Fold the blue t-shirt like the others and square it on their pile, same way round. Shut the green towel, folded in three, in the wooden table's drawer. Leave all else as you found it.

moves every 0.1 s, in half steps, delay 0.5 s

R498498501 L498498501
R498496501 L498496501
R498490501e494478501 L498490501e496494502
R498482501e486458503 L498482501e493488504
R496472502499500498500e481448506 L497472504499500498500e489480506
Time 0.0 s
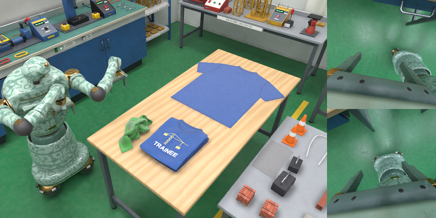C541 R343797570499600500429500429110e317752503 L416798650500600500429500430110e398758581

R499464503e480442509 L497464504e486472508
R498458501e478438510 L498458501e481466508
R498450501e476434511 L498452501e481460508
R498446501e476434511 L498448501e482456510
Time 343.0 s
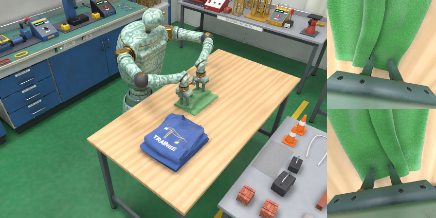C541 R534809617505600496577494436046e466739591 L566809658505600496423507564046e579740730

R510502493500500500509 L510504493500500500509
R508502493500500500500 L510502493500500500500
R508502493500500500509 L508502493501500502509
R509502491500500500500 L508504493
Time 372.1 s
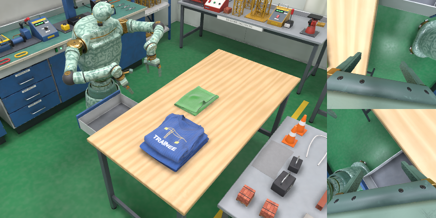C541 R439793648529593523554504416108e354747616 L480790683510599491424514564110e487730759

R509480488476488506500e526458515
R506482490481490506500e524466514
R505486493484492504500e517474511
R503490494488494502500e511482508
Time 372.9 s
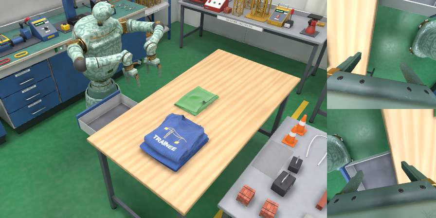C541 R446786645516598490574481436108e370728622 L479790683510599491424514564110e487730759

hold
hold
R496500502
hold
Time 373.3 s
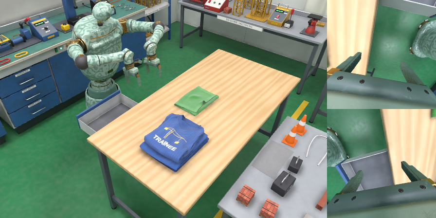C541 R446785645516598487575480437108e371726623 L480790683510599491424514564110e487730759

hold
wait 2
B501501500
B502501500
R501498502 B504502500
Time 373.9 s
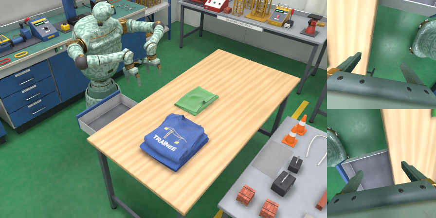C541 R446785645516598487575480437108e371726623 L480790683510599491424514564110e487730759

B505503500
B507504500
B508504500
B509505500
B510505500
B511506499
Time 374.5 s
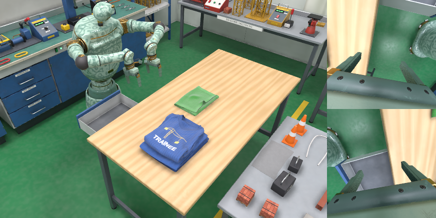C541 R447785645516598487575480437108e373726622 L481790683510599491424514564110e489730759

B512507500
B513508500
B515508500
B516508499
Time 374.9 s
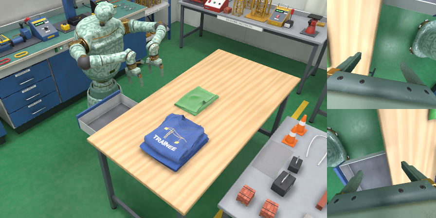C541 R452785644516598487575480437108e377726622 L485790682510599491424514564110e493730758

B516509500
B517509500
B518510500
B519510500
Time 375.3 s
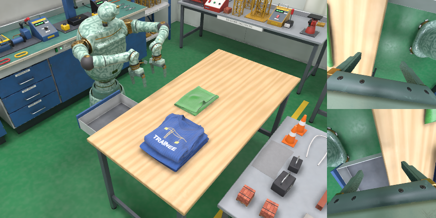C541 R458785643516598487575479437108e383726621 L492790681510599491424514564110e500730757

B519511500
B520511500
B521511499
B521511499
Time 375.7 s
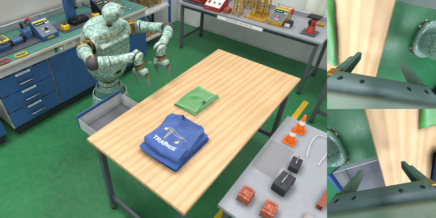C541 R466785641516598487575479437108e391726619 L500790679510599491424514564110e508730755

B521512500
B522512500
B522512500
B522512500
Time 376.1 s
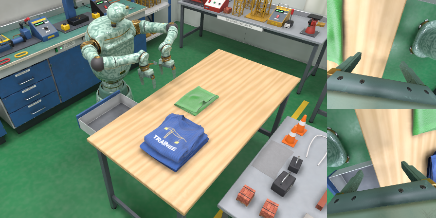C541 R475785639516598487575479437108e400726617 L509790677510599491424514564110e517730753

B522513500
B523513500
B523512500
B522512500
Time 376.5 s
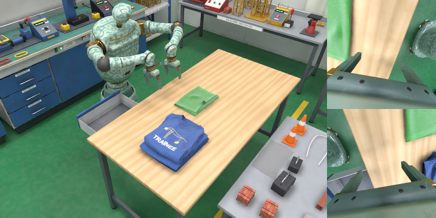C541 R484785638516598487575479437108e411726615 L518790676510599491424514564110e528730751

B521512499
B521512499
B521511500
B521511500
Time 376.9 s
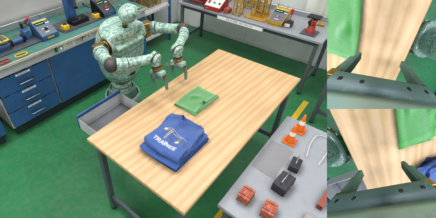C541 R497785635515598487575480437108e422726613 L531790673510599491424514564110e539730749

B520511500
B520511500
B519510500
B518510500
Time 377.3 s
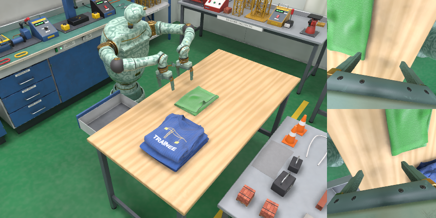C541 R505785634516598487575479437108e432726611 L539790672510599491425514564110e549730747

B517510500
B517509499
B516508499
B515508500
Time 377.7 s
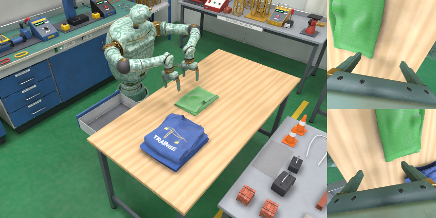C541 R515785632515598487575480437108e441726610 L549790670510599491424514564110e558730745

B513508500
B512507500
B511506500
B510505500
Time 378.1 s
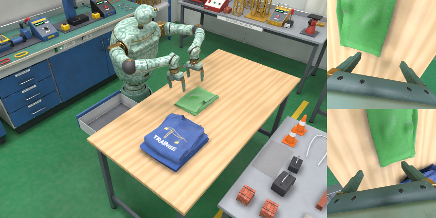C541 R523785630515598487575480437108e449726608 L557790668510599491425514564110e566730744

B509505500
B508504500
B507504500
B505503500
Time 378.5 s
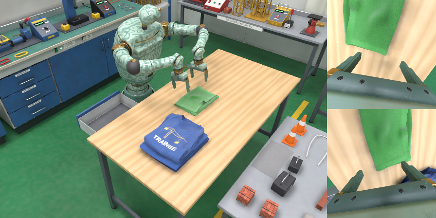C541 R530785629515598487575480437108e455726607 L564790667510599491425514564110e572730743

B504502500
B503501500
hold
hold
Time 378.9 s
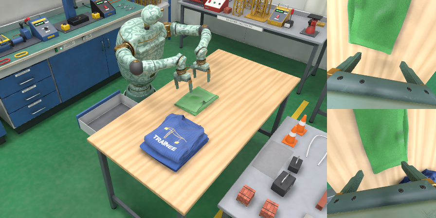C541 R534785628515598487575480437108e459726606 L568790666510599491425514564110e576730742

hold
R503500496501500502500 L499498494
R506506490 L503500485501500502500
R510512481505500504500 L505504472502500504500
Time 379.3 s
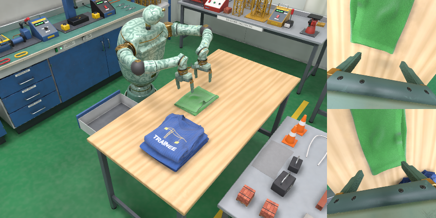C541 R535785628515598487575480437108e460726606 L569790665510599491425514564110e577730742

R515516474506500506500 L504508461505500504500
R517520468507502508500 L505512454506502506500
R517526468507502510500 L506516453506502506500
R514530472510500510500 L507520458506500506500
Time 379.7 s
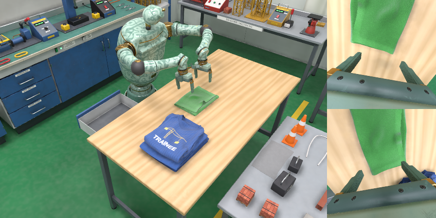C541 R536785627515598487575480437108e461727606 L569790665510599491425513564110e577730740

R513532477509500509500 L506522465504500507500
R508534482507502510500 L503526476504502507500
R505534488507502510500 L502528483505502504500
R503536494 L501532490
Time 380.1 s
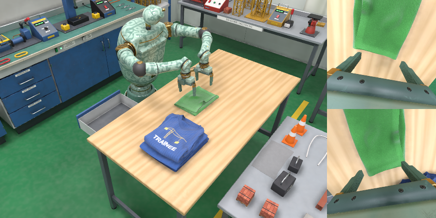C541 R539790620508599492575489435108e464731607 L571792655505600496425507565110e572733730

R503538496501500502500 L502534495500500500500
R499538498 L501536497
R499534498 L499534498
R499526498 L498528501
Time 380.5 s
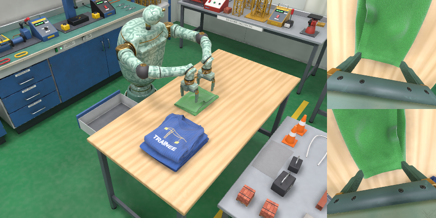C541 R542797616502600498575498434108e469736609 L572797649501600499425501566110e567738721

R501516502 L498518501
R499506503
hold
hold
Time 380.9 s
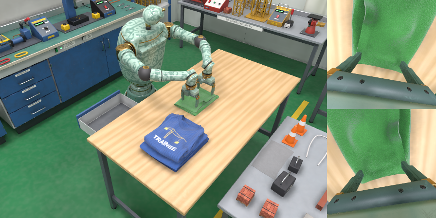C541 R542805615500600500575500434108e470741610 L572805648500600500425500566110e565743720

hold
R500502500 L500502500
R498506501 L500506500
R498510501 L500510500
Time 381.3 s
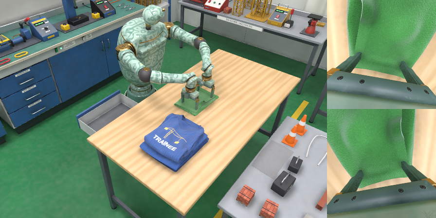C541 R542808615500600500575500434108e470742610 L572808648500600500425500566110e565744720

R500510500 L501510502
R500508500
L500508500
hold
R500508500
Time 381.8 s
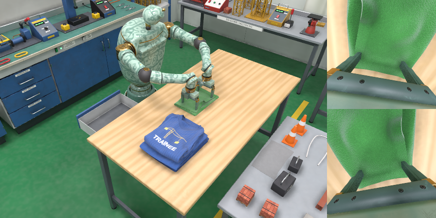C541 R542809615500600500575500434108e470743610 L572809648500600500425500566110e565745720

hold
R500506500
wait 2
R500506500500500500493 L501506502501500502493
hold
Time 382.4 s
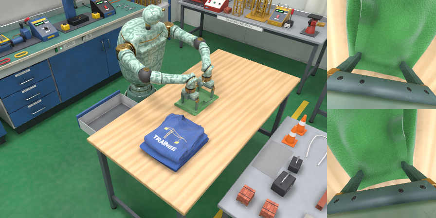C541 R542810615500600500575500434108e471743610 L572809648500600500425501566110e565745720

R500506500500500500496 L500506500500500500493
hold
L498508501
hold
R500506500500500500493 L500506500501498502493
hold
R499508498500500500497 L501508502500500500497
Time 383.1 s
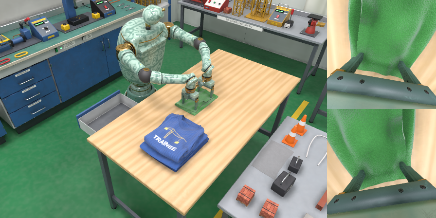C541 R542810616500600500575500434098e471743610 L572809648500600500425501566099e565745720

hold
R499506498
hold
R499506498500500500493 L501506502503500501493
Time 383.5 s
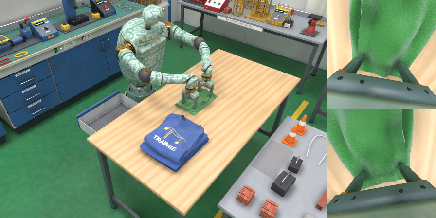C541 R542810616500600500575500434091e471743610 L572809648500600500425500566092e565745719

hold
R500508500498500501497 L500508500500500500497
hold
hold
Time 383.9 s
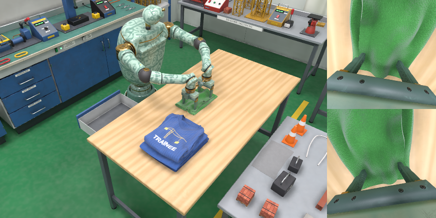C541 R542810616500600500575500434089e470743610 L572809648500600499425501566089e565745720

R499506498
R499506498500502500493 L500508500501500502493
hold
R500508500500500500500 L501508502500498500497
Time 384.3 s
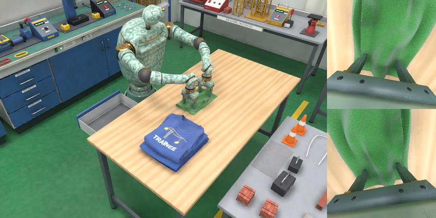C541 R542810616500600500576500434079e471743610 L572809648500600499425501566079e565745720

L501506502500498500490
hold
L500508500503500501509
hold
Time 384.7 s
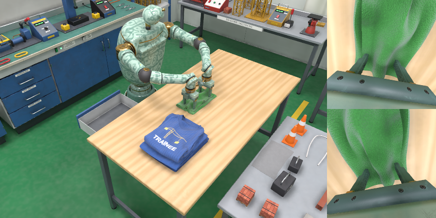C541 R542810616500600500575500434072e470743610 L572809648500600500425500566073e565746720

L500508500500500500500
R499506498500500500493 L501508502500500500493
hold
R500508500500500500494 L500508500500500500497
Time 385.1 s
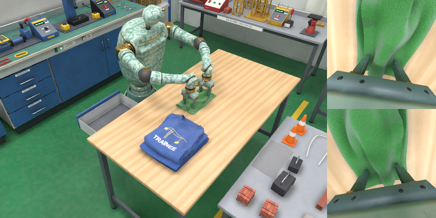C541 R542810616500600500575500434072e470743610 L572809648500600500425500566072e565745719

hold
hold
hold
R500508500500500500493 L501506502501500502493
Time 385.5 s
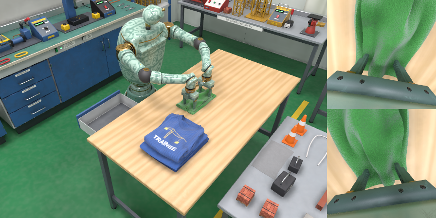C541 R542810616500600500575500434066e470743610 L572809648500600500425500566065e565745720

hold
R499506498501500502497 L500508500500500500497
hold
R499508498
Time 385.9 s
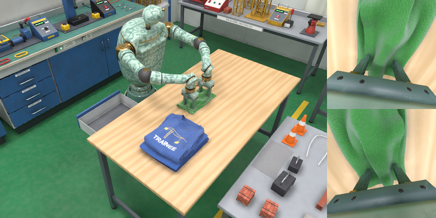C541 R542810616500600500575500434062e470743610 L572809648501600499425501566062e565745720

hold
R499508498500502500493 L501508502501500502493
hold
R499508498500500500497 L501508502503500501497
